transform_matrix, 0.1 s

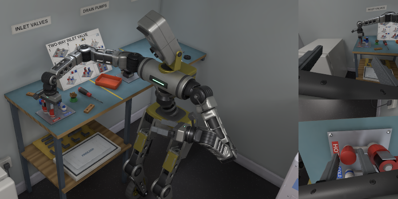R 460 -440 49, 0 1 -100, 17 -99 0, 41. L 389 229 304, 28 -96 -7, -91 -25 -34, 110. Base. Camera 1265 823 1154, -66 -50 -57, -65 76 8
right matrix: 0.986 0.168 0.004 0.460 0.168 -0.986 0.005 -0.440 0.004 -0.005 -1.000 0.049; gripper: 0.041
left matrix: -0.304 -0.909 0.285 0.389 -0.159 -0.246 -0.956 0.229 0.939 -0.336 -0.069 0.304; gripper: 0.110
base: 0.000 0.000 0.000

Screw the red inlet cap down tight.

right matrix: 0.781 0.625 0.000 0.460 0.625 -0.781 0.006 -0.440 0.004 -0.005 -1.000 0.049
